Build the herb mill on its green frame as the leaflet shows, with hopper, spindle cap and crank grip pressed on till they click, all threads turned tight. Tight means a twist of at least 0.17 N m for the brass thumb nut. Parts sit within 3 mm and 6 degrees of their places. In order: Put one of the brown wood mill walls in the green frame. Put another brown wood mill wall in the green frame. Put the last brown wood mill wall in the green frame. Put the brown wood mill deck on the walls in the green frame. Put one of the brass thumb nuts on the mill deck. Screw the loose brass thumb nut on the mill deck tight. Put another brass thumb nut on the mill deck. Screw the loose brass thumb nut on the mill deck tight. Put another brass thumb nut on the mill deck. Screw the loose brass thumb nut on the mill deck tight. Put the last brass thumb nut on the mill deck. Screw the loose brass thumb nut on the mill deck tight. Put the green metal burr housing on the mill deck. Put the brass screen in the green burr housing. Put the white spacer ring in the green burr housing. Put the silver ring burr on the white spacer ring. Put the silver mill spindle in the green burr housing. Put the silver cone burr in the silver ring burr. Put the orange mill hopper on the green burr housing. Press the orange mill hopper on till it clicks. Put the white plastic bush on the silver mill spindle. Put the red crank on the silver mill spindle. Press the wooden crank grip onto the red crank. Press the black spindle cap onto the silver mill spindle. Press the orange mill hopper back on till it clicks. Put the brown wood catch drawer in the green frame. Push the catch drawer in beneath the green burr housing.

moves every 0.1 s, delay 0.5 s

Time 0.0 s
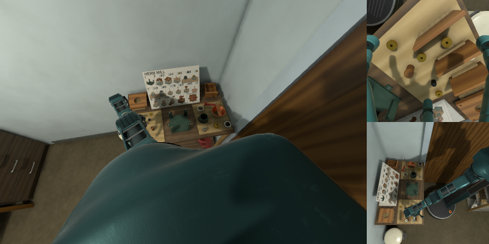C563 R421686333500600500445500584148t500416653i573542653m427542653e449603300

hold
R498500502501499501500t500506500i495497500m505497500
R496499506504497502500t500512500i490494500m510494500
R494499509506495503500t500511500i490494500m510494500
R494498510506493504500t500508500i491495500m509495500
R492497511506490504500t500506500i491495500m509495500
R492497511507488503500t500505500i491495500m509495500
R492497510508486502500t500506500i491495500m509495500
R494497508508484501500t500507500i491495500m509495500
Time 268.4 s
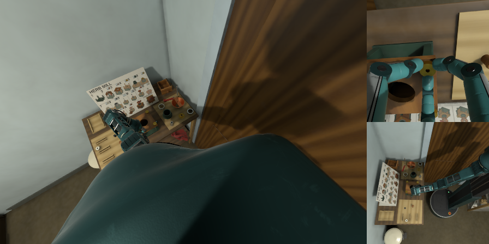C563 R422694328500600501402499520017t500483650i514508650m485509650e449614288

R501498501500559502500
R501498501500557502500
R501498501500548502500
R501498500500536502500
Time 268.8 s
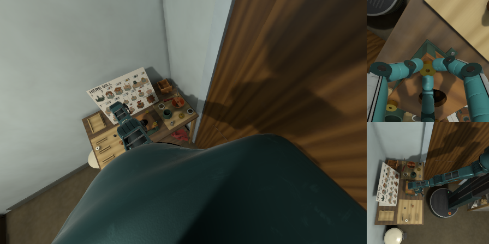C563 R422694328501600501439499579017t500483650i514508650m485509650e450608296

R500498500500521501500
Ri469482475m533481472
R500498500
R500498500500501502500
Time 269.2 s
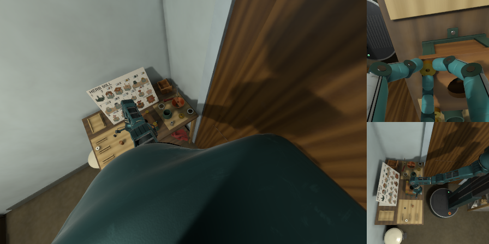C563 R422694328501600501515499599018t500483650i515508650m485509650e460617293

hold
hold
R500498500501519501500
R500498500501538501500
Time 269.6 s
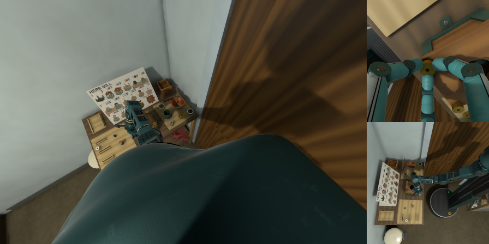C563 R422694328501600500546499589018t500482650i515508650m486508650e464622289

R500498500500548501500
R500498500500546502500
R500498500500530502500
R499498501501514502500
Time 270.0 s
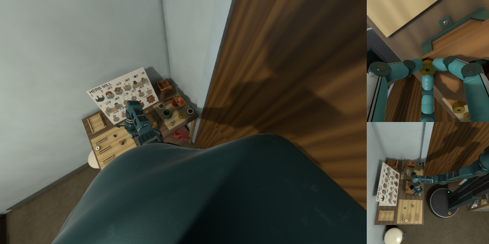C563 R422694328500600500547500588018t500482650i515508650m486508650e466623288

Rt500528482m529483476
hold
Rt500522488i473484482m522487483
R498498503501500501500t500507497i490494496m508495496
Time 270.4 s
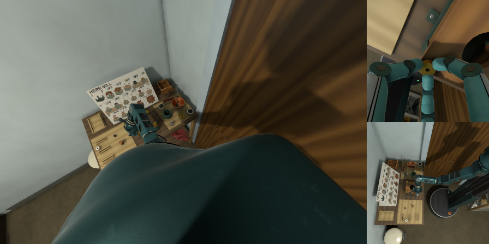C563 R423694328501600499589500546017t500481650i515509651m488507649e472630280

Rt500499500i499500500m500500501
R498498503501499501500t500499500i500500499m499500500
R498497503500497501500t500498499i501500499m499500499
R498498502500489500500t500498500i501501500m500500499
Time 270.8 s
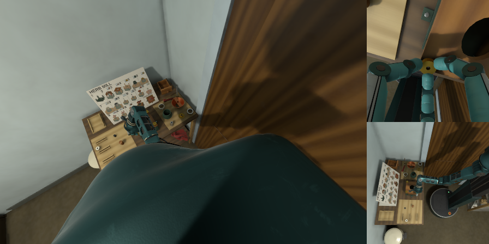C563 R423694328500600500591500541017t500482650i516509651m488507649e472630279

R499499501500479500500t500499500i501501500
R499500500500465500500m502499498
R500500501500453500500t500501500
R499500501500446500500
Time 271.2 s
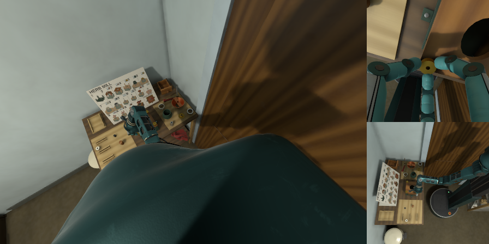C563 R422693328500600500590500543022t500479651i518510652m485509651e472630279

R499500500500445500500
R499500499500445500500
R500500499500445499500
R499499499500444499500t500501499
